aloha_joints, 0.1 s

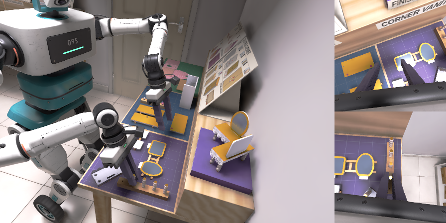R joints 56 41 -58 104 -130 88 47, 553 -198 849, 39 3 -92, 8 -100 0, 11. L joints 104 21 -107 95 -97 71 74, 546 64 914, 35 0 -94, -2 -100 -1, 67. Torso joints 327. Base. Camera 734 -554 1441, -24 77 -59, 91 40 15
[1.824, 0.367, -1.875, 1.653, -1.699, 1.239, 1.299, 0.52, 0.986, 0.707, -1.007, 1.808, -2.262, 1.537, 0.812, 0.09, 0.327, 0.000, 0.000, 0.000]

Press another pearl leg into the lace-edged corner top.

[1.824, 0.367, -1.875, 1.653, -1.699, 1.239, 1.299, 0.52, 0.986, 0.707, -1.007, 1.808, -2.262, 1.538, 0.812, 0.00, 0.327, 0.000, 0.000, 0.000]
